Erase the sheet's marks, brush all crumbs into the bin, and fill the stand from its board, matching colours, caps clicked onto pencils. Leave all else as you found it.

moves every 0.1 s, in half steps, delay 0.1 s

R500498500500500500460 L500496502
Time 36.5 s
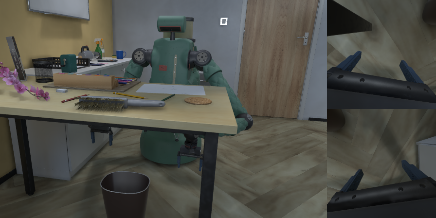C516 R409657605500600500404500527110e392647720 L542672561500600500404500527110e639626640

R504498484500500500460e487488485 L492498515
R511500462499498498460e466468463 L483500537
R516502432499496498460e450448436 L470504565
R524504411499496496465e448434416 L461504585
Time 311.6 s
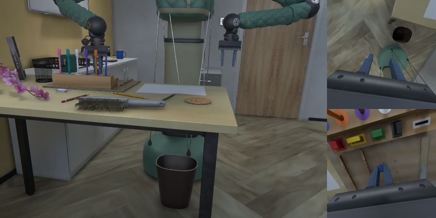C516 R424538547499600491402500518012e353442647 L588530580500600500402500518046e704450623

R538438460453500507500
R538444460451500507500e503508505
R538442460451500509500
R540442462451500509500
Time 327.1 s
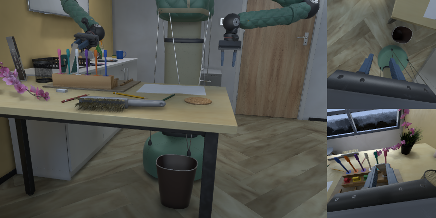C516 R399509547478532408402489519025e343430684 L588530580500600500402500518046e703450623

R505502503
R508498502500500498500
R499492487514500493500
R487486468528500484500e490470475
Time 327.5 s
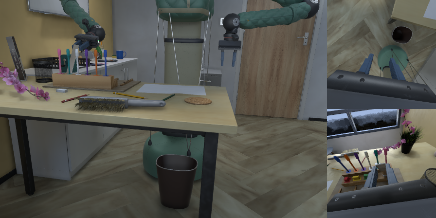C516 R399510546478536409402490519025e343430683 L587530580500600500402500518046e703450623

R479482458536500480500e487460468
R478484456536500480500e490466465
R479490458535498482500
R481494460535498482500
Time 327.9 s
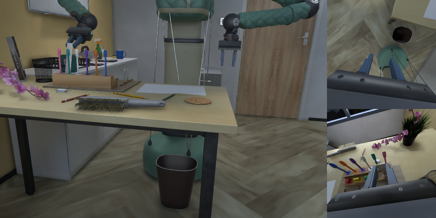C516 R395508537485559421402499517025e340422677 L587530580500600500402500518046e703450623

R486496472524500487500
R494502490
hold
hold
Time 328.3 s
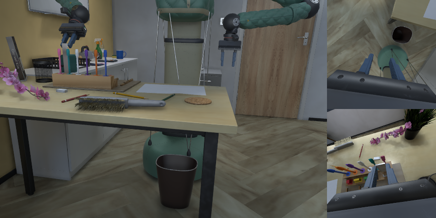C516 R392508533489568427402502517025e340421674 L587530580500600500402500518046e703450623

hold
R502498500
hold
hold
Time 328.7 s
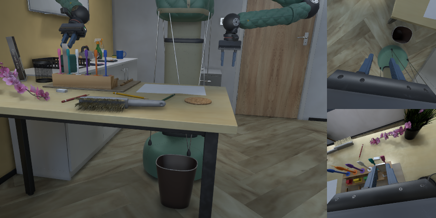C516 R392508533489568427402502517025e340421673 L588530580500600500402500518046e703450623

R501512502
R501526502500500500510
R501522502
R501506502
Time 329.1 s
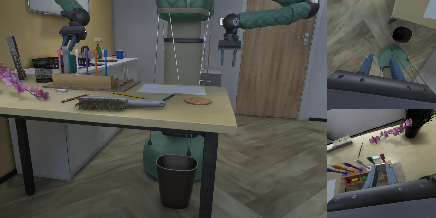C516 R392512533489568428402503517031e341423673 L588530580500600500402500518046e703450623

hold
hold
hold
hold
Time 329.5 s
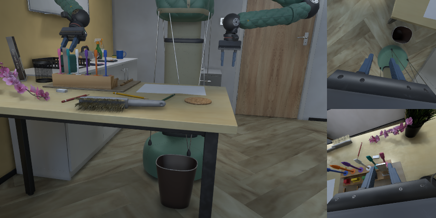C516 R392512534489568428402503517035e341423673 L587530580500600500402500518046e703450623

hold
hold
R502476511
R507454520502500500540
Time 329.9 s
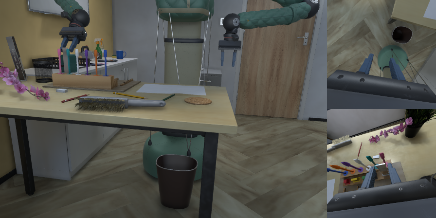C516 R392511534489568428402503517035e341422674 L587530580500600500402500518046e703450623

R522444536513502499540
R540452547524504495540
R554466550535506492540
R560480549541508491535
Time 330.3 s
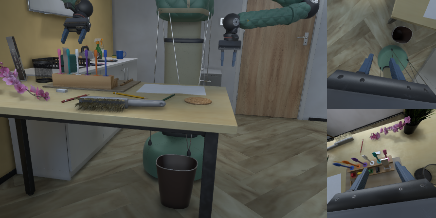C516 R399502542489578438402503520095e339416675 L588530581500600500402500518046e703450623

R566488549545508492500e505508452
R566490551545506492500
R556490542539506493500
R546490538530506495500
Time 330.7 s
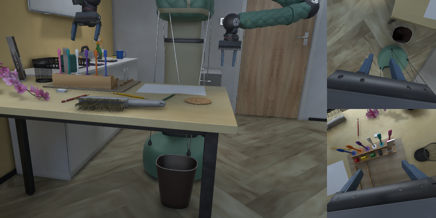C516 R411500551492593464403501526110e340417667 L588530580500600500402500518046e703450623

R527492523517504498500
hold
hold
hold
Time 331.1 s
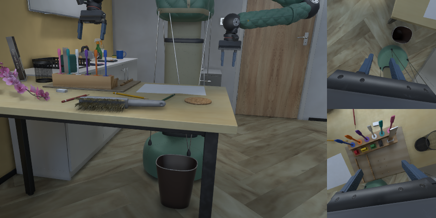C516 R415500554492595471404500527110e340418665 L588530580500600500402500518046e703450623

hold
hold
R500498500
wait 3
R501498502
R504500501
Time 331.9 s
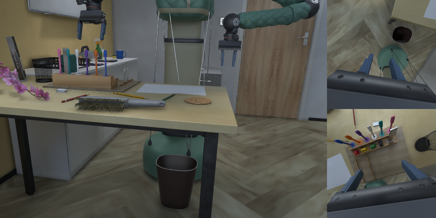C516 R414500554492595471404500527110e341419664 L588530580500600500402500518046e703450623

R508502502500498500500
R512504501500496500500
R518506500500496500500
R522508501500494500500e512528482
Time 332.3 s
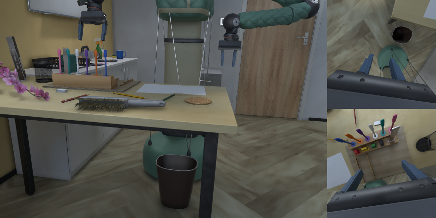C516 R417501554493595471403500525110e341420663 L588530580500600500402500518046e703450623

R529510501502492500500e512536484
R533514502501492502500e514542483
R537514501500492502500e517542481
R543518502500490500500e519548482
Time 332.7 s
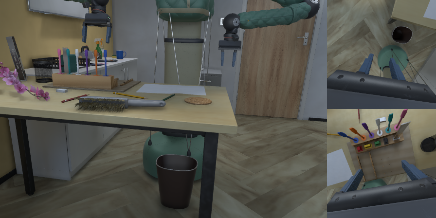C516 R423504553493596472402499520110e343427661 L588530580500600500402500518046e704450623

R544520504500490500500e523552483
R548522505500490500500e525556483
R552522506500490500500e528560484
R558524508500490500500e532568487
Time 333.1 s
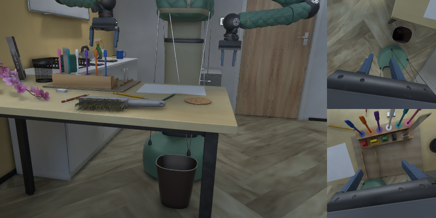C516 R433509554496596472401499513110e348438659 L588530580500600500402500518046e704450623

R555524509500490500500e535572492
R557524510500490500500e538574495
R558526514500490500500e543578500
R560526516500492500500e546580505
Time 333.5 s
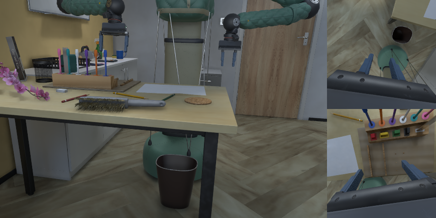C516 R443514555497596472400499507110e353448658 L588530580500600500402500518046e704450623

R557526518500492498500e549582510
R557526520500492498500e554582515
R554526523500494498500e556582522
R552526525500496498500e561582527
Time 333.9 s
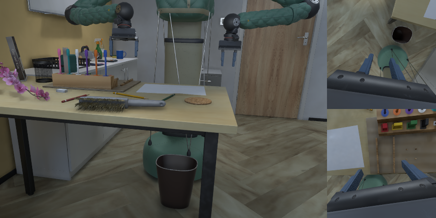C516 R456520559500596472400500500110e365468662 L588530580500600500402500518046e703450623

R547526528500498498500e564582534
R544524529502498499500e565578538
R542526533502500499500e570574544
R535524533502502499500e569568547
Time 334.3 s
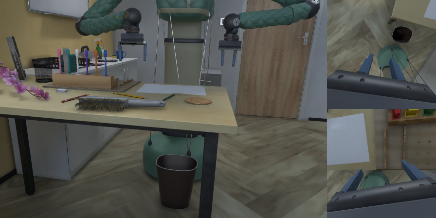C516 R465526565502596474400502499110e378483670 L588530580500600500402500518046e703450623

R530526536505502497500e572566552
R526526539507502498500e573564555
R521526540506504499500e574558559
R518526544506506499500e574552561
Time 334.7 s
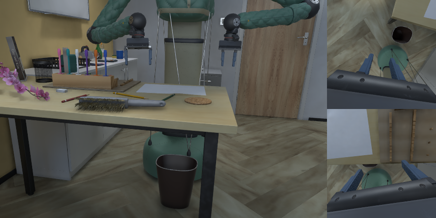C516 R471531572503597478400504501110e392496683 L588530580500600500402500518046e703450623

R513526546506506499500e573544563
R509526547508506500500e571540562
R507524549508508502500e570534560
R503524548508508502500e568528560
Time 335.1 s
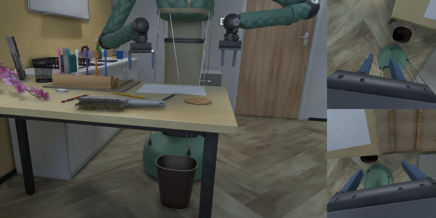C516 R473537581502599483400503506110e406504696 L588530580500600500402500518046e703450623

R502524550508506500500e566524559
R499522547510506500500e563520554
R497520547510508500500e560516549
R497518547510508502500e556512549
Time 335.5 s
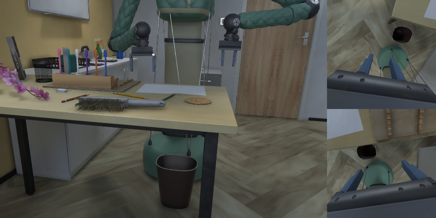C516 R474542591502599490401503511110e419508709 L588530580500600500402500518046e703450623

R497518545508506502500e551510545
R496516540508506502500e546508540
R495514538508506502500e541504535
R496510534506504499500e536504529
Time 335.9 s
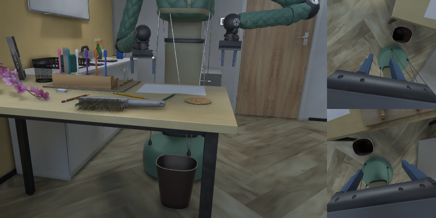C516 R473545599500600495401501516110e429509718 L588530580500600500402500518046e703450623

R495510530506504499500e531502526
R496508526e526502519
R497504520504502501500e520500513
R497502514e513502507
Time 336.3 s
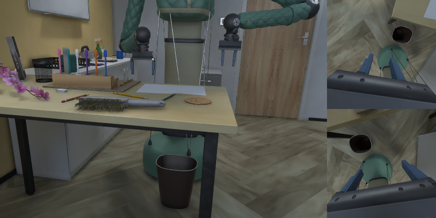C516 R473547604500600499402501518110e434509724 L588530580500600500402500518046e703450623

R498500508
hold
hold
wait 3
R497498503
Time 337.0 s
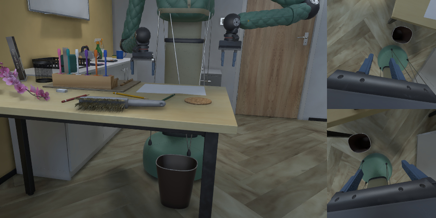C516 R473548605500600500402500518110e435509724 L588530580500600500402500518046e703450623

hold
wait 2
R498500501
R498504501 L500502502
R500512502e503516495 L500510502e499510494
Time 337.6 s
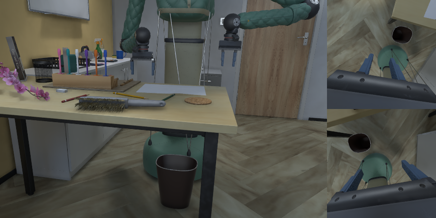C516 R473548605500600499402500518110e434509725 L588530580500600500402500518046e703450623

R500520502e503528495 L498520501e499522494
R500530502e501538494 L498528501e499534496
R498534501e501540494 L500534502e500538498
R500544502e501546494 L500544502e500544500
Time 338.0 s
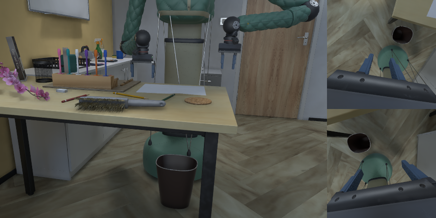C516 R473553605500600500402500518110e434515725 L588535580500600500402500518046e703456622

R500550502e503548495 L500550502e498548500
R500556502e503548497 L497554503e498552501
R498550501e503546497 L498548501e498550501
R498544501e501546494 L498544501e498546500
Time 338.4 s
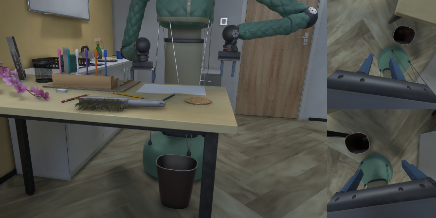C516 R473564605500600500402500518110e435524725 L588546580500600500402500518046e703467623

R500540502e501546494 L500540502e500544498
R500542502e501548494 L500540502e500544498
R500544502e501548494 L500542502e500546500
R498544501e501546496 L498542501e498546500
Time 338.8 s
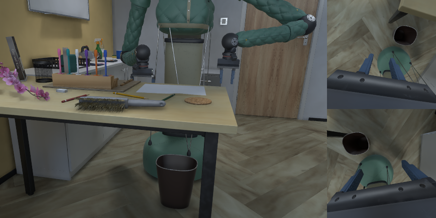C516 R473573605500600500402500518110e435534725 L588555580500600500402500518046e703476623

R498544501e501546496 L498542501e498546500
R500544502e501546496 L498544501e499546498
R500542502e501546494 L500540502e500544498
R500544502e501546494 L500542502e500546500
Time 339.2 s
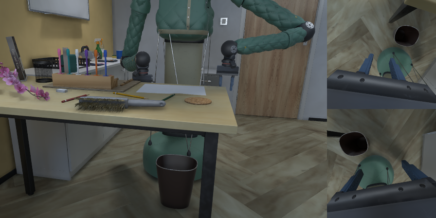C516 R473583605500600500402500518110e435543725 L588565580500600500402500518046e703485623

R498542501e501548494 L500542502e500546500
R500542502e501548494 L498544501e499546498
R500540502e501546494 L498538501e500544498
R500544502e501546496 L500540502e500544500
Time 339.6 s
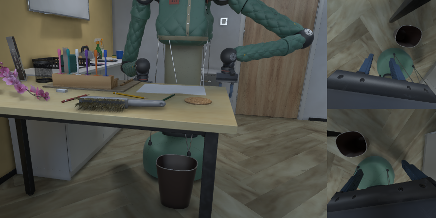C516 R473592605500600500402500518110e435552725 L588574580500600500402500518046e703494623

R498544501e501546496 L500542502e500546500
R498546501e501548496 L500546502e498548500
R500544502e501548494 L500544502e498546500
R500542502e501548494 L500542502e500546498
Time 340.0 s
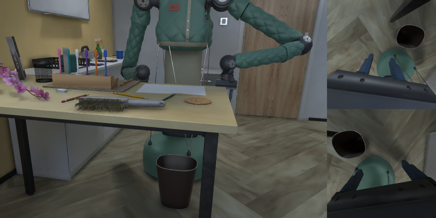C516 R472601605500600500402500518110e434562725 L588583580500600500402500518046e703504623

R500542502e503548495 L498542501e499546498
R498542501e503548495 L498542501e498546500
R500546502e501548496 L500546502e498548500
R500546500e501548494 L500544502e500546500
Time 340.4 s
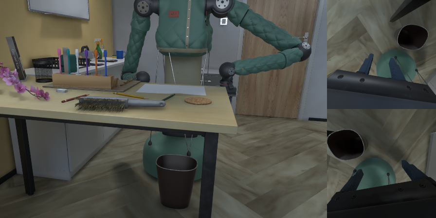C516 R472610605500600500402500518110e435571725 L588593580500600500402500518046e703513623

R500544500e501546494 L500542500e500546500
R500542502e501546494 L500540500e500544500
R500538502e501546496 L500536502e500544498
R500530502e501546494 L498530501e501540496
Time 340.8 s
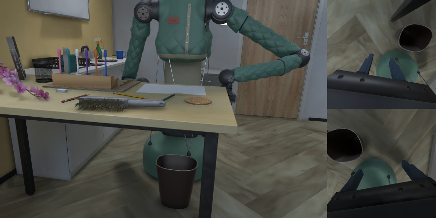C516 R473620605500600500402500518110e435580725 L588602580500600500402500518046e703522623

R498520500e501534494 L498520501e500530498
R498512500e501518494 L500510500e500516498
Re501506496
L500502502
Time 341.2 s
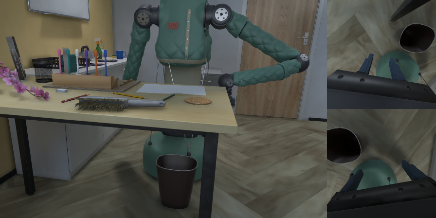C516 R472624605500600500402500518110e435585724 L588606580500600500402500518046e703526622

L500500502
R500500502
hold
R505502503500500500460
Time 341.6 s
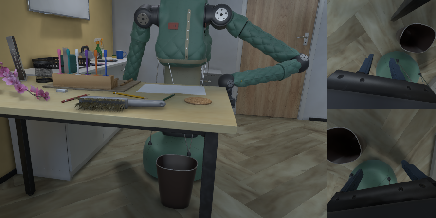C516 R472624605500600500402500518110e435585724 L588606580500600500402500518046e703526622

R524516504500500500460
R548534505500500498460
R570554507499500496460
R585566506499500494461
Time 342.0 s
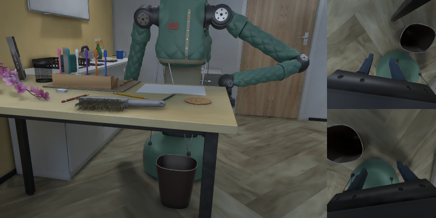C516 R479629606501600500402501518073e437586724 L588606580500600500402500518046e703526622

R583572495
R577576479499500494500
R556578456498500493500
R534578436498500493500
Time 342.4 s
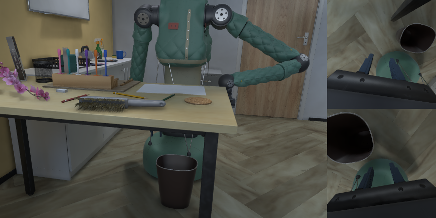C516 R497646602505600499402505518045e451590720 L588606580500600500402500518046e703526622

R513574419499500494500
R504568415499500494500
R497554425
R499538446499500498500
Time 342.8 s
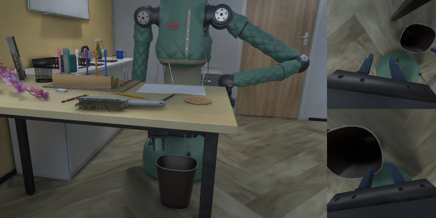C516 R498661586509600499402509518045e455594705 L588606580500600500402500518046e703526622

R499520469
hold
hold
R498504501
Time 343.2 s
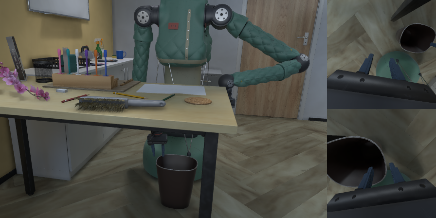C516 R498663582509600499402509518045e456595701 L588606580500600500402500518046e703526622

R494534499498504500500
R493566496498506500500
R494578499
R498572500500502500500
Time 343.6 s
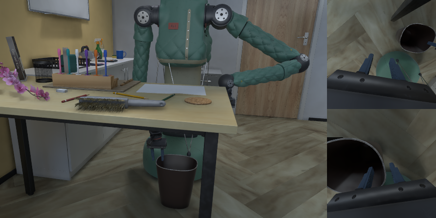C516 R497675581509600498403509520045e457595700 L588606580500600500402500518046e703526622

R500544500
hold
hold
hold
R500498502500500500460
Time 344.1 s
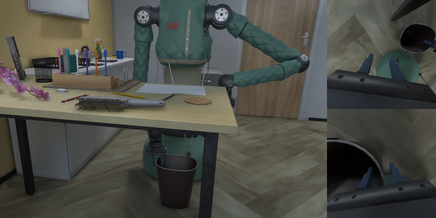C516 R497680581509600498403509521045e458595699 L588606580500600500402500518046e703526622

R500498500500500500460
R500498500500500500460
R498498500500500500472
hold
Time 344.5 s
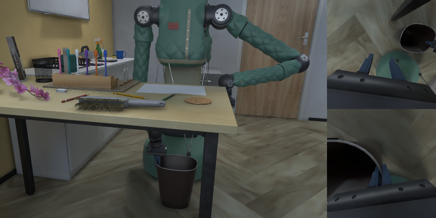C516 R498680581510600498403510521003e458595699 L588606580500600500402500518046e703526622

R498500501500500500500
hold
hold
hold
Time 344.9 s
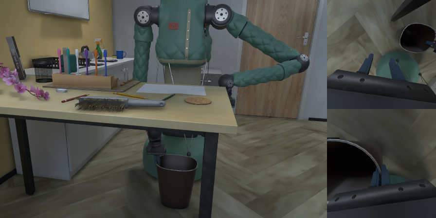C516 R497680581511599498403511520003e457595699 L588606580500600500402500518046e703526622

hold
R500480500
R496458499
R483438486
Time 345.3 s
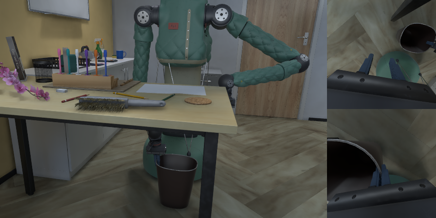C516 R497677581509600499403509521003e457595699 L588606580500600500402500518046e703526622

R464434471
R440452451
R423476436499498498500
R412492431
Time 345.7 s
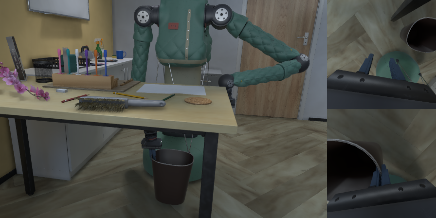C516 R486668572509600499402509520003e451595693 L588606580500600500402500518046e703526622

R411492427
R410494429498500500500
R410494429
R410494429498498500500
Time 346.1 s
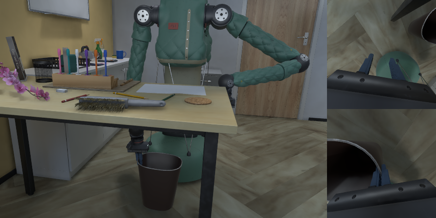C516 R468668558509600499402509519003e443594681 L588606580500600500402500518046e703526622

R409494427
R412494429
R412494429499498498500
R410494429
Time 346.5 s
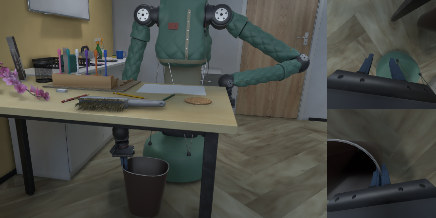C516 R450667543509600499402509518003e435592667 L588606580500600500402500518046e703526622

R408494428
R410498429498498500500
R416504432
R443526455
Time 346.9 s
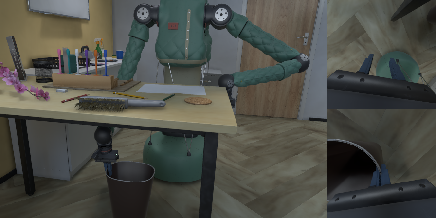C516 R431668528509600499402509516003e428587652 L588606580500600500402500518046e703526623

R471540476
R493534496
hold
R501498502500500498500
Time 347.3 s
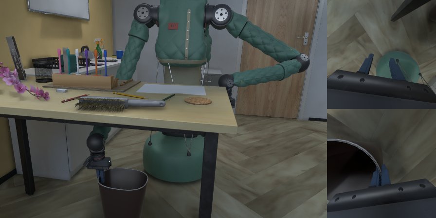C516 R427674525509600498402509516003e428586648 L588606580500600500402500518046e704526623

hold
hold
hold
hold
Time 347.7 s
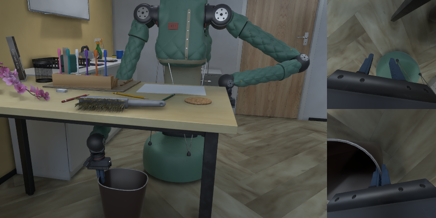C516 R427674525509600499402509517003e429586647 L588606580500600500402500518046e703526623

hold
R509512506499504498500
R516526512499506498500
R513530513500506498500
